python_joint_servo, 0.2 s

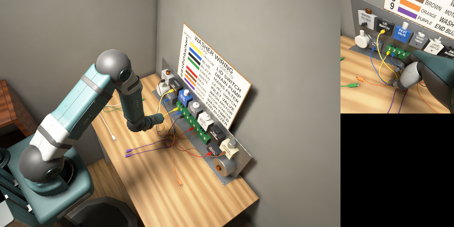R joints -6 53 124 -41 31, 555 80 144, 16 33 -93, 94 -32 5, 15, tips 15 26 124, 16 68 125, 6 43 74. Torso joints 860. Base. Camera 110 -425 1134, 44 40 -80, 73 -68 7
arm.servo_j([-0.099, 0.921, 2.160, -0.715, 0.548])
arm.gripper.move(0.015)
arm.move_thumb(0.015, 0.026, 0.124)
arm.move_index(0.016, 0.068, 0.125)
arm.move_middle(0.006, 0.043, 0.074)
torso.move(0.860)
base.move(0.000, 0.000, 0.000)

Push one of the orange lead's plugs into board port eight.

arm.servo_j([-0.193, 0.945, 2.113, -0.737, 0.675])
arm.move_thumb(0.015, 0.025, 0.124)
arm.move_index(0.015, 0.068, 0.125)
